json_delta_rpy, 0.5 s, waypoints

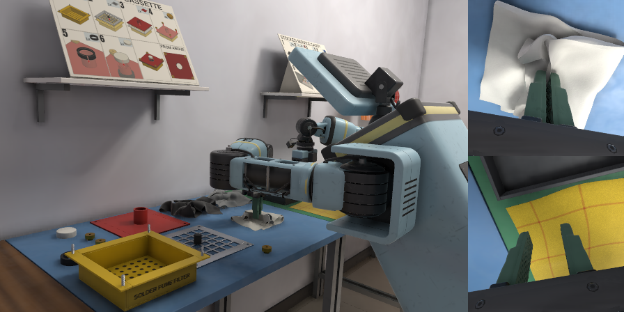R 544 -285 103, -1 -1 -100, 0 -100 1, 34. L 535 8 24, 0 1 -100, 1 -100 -1, 3. Base. Camera -237 998 410, 66 -74 -15, -74 -67 4

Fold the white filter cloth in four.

{"right": {"position": {"x": 0.0, "y": 0.1, "z": -0.2}}, "left": {"position": {"x": 0.0, "y": -1.0, "z": -3.2}, "rotation": {"roll": -0.5, "pitch": 0.0, "yaw": 0.0}, "grip": 0.00}, "base": {"forward": -0.2, "left": 0.2, "turn_left": 0.0}}
